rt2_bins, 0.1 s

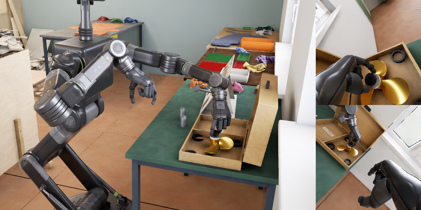R 392 -238 1081, 0 0 -100, 97 23 0, 41, tips 15 8 124, 15 85 126, 6 43 74, -10 40 66, -21 39 60. L 643 -24 900, 0 1 -100, -34 94 1, 10, tips -4 -29 124, 34 -63 125, 6 -45 69, -10 -42 62, -21 -41 56. Base. Camera 875 -1418 1556, -32 88 -36, 94 34 2

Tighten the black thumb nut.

0 128 128 128 128 128 128 145 128 128 128 128 128 128 128 128 128 128 128 128 128 128 128 128 128 128 128 128 128 196 134 130 128 122 126 128 128 128 128 128 128 128 128 128 128 128 128 128
